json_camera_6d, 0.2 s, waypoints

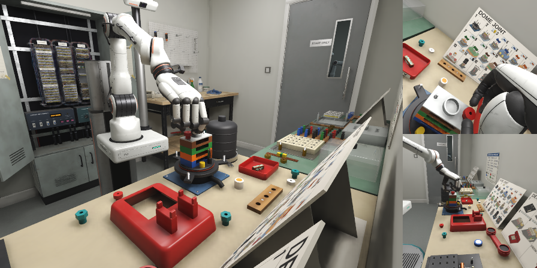R -44 0 669, 0 96 27, 74 18 -64, 15, tips 24 41 155, 24 93 157, 9 61 105, -14 57 94, -30 56 84. Base. Camera 361, 1 -96 -29
{"arm": {"position": [-0.044, 0.000, 0.669], "rotation": [0.668, -0.200, 0.717, 0.745, 0.177, -0.644], "gripper": 0.015, "thumb": [0.024, 0.041, 0.155], "index": [0.024, 0.093, 0.157], "middle": [0.009, 0.061, 0.105], "ring": [-0.014, 0.057, 0.094], "little": [-0.030, 0.056, 0.084]}, "base": [0.000, 0.000, 0.000]}

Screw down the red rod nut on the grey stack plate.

{"arm": {"position": [-0.044, 0.000, 0.669], "rotation": [0.524, -0.243, 0.816, 0.852, 0.132, -0.507], "gripper": 0.015, "thumb": [0.024, 0.042, 0.155], "index": [0.024, 0.093, 0.156], "middle": [0.009, 0.062, 0.105], "ring": [-0.014, 0.056, 0.093], "little": [-0.030, 0.055, 0.084]}, "base": [0.000, 0.000, 0.000]}
